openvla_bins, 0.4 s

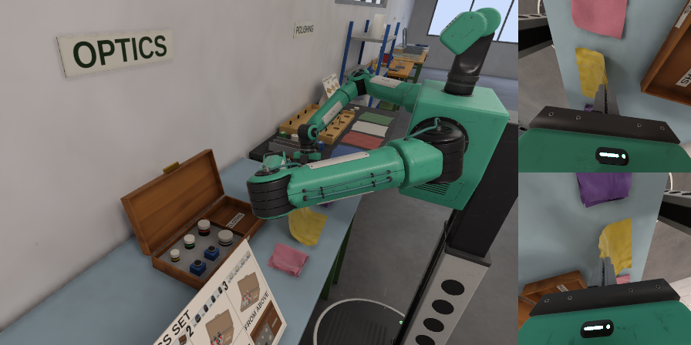R 205 32 1367, -2 99 16, 89 9 -44, 2. L 107 124 1189, 24 76 60, -87 -11 49, 2. Base. Camera 829, 6 -87 -48

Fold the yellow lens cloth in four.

93 148 159 129 127 130 0 93 148 159 129 126 129 0 128 128 128
